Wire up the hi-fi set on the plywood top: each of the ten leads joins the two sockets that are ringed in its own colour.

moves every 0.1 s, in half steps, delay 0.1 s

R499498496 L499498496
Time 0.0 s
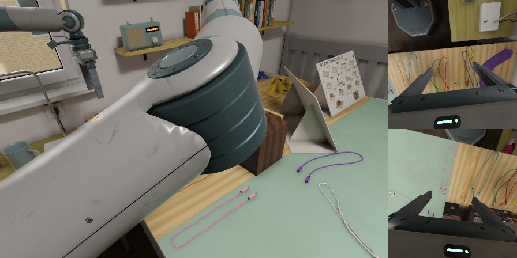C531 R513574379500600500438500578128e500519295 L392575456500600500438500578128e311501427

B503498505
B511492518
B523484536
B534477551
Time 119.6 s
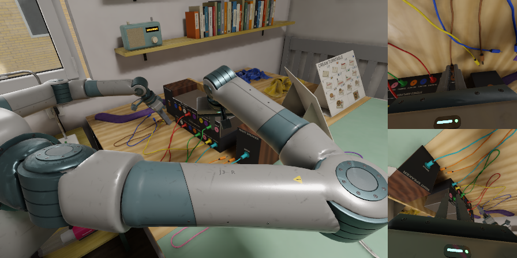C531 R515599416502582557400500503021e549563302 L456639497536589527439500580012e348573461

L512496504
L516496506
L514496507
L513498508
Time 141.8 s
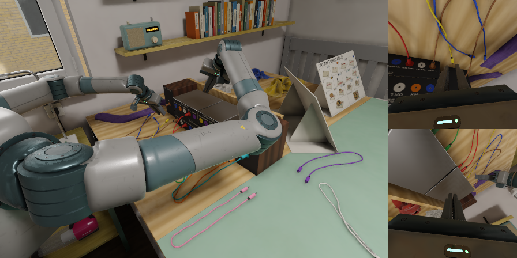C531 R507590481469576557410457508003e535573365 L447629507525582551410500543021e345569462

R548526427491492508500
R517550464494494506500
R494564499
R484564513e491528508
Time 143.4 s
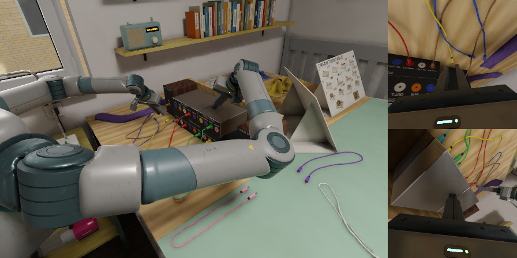C531 R515605469461575554413451504000e539582352 L446629507525582552410500543021e345569462

L509536521
L514558532
L517568537
L518568534
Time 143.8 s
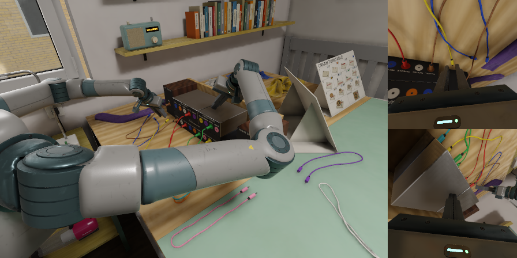C531 R515605469461575554413451504000e539582352 L448635510525582551410500543021e347572462

L516556530
L511540519
L504522514
L500512507
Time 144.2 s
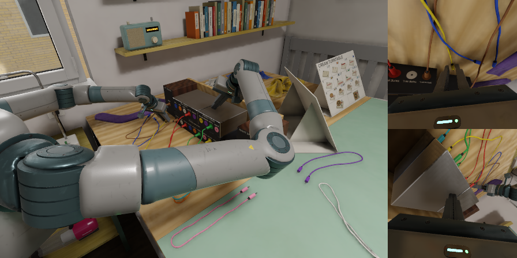C531 R515605469461575554413451504000e539582352 L450644515525582551410500543021e352578460

hold
hold
L501500502500500500479
hold
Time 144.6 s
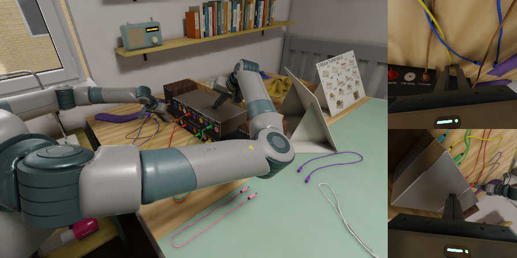C531 R515605469461575554413451504000e539582352 L450645515525582551410500543021e352579460

hold
hold
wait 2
L494484492e493484504
L488466479
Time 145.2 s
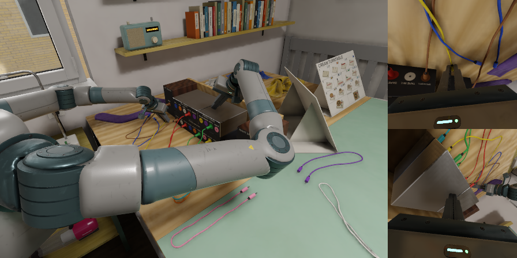C531 R515605469461575554413451504000e539582352 L451645515525582551410500543010e352579460

L481436460
L472416444
L468396435
L466388431e457434512
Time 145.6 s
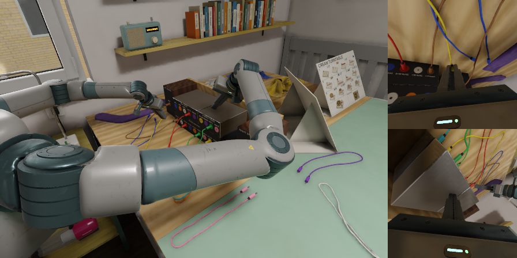C531 R515605469461575554413451504000e539582352 L447634508525582552410500543010e347574461

L471380438498504501500e461426509
Re493514507 L482380445498510501500e473426506
L517404436498518501500e497446502
L555436420498526501500e529462497
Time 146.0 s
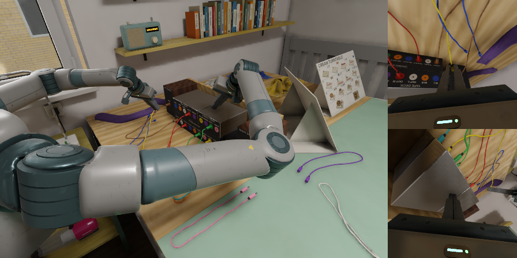C531 R515605469461575554413451504000e539582352 L443614498527582551411500546010e340562463

L585470404498528501500e560482493
L600486397500528500500e571492491
L602496393500528500500e578500487
L600500394500528500500e581502484
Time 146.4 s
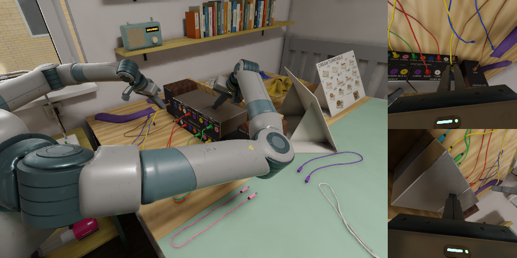C531 R515605469461575554413451504000e539582353 L454608484533582547419500558010e348557463

L600502394500528500500e583504480
L600500394499528498500e584502478
L601506396499530498500e588504473
L599514407499528498500
